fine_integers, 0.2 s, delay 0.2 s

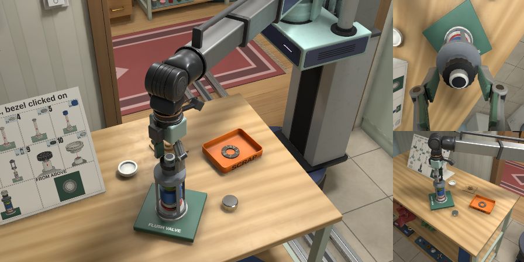R 747 540 205, 0 0 -100, -39 92 0, 58. Camera 1029 1316 1021, -31 -68 -66, -91 41 1
74729,54035,20497,6263,-30775,3,5804

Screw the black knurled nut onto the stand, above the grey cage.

74728,54058,20474,6278,-30772,3,3508
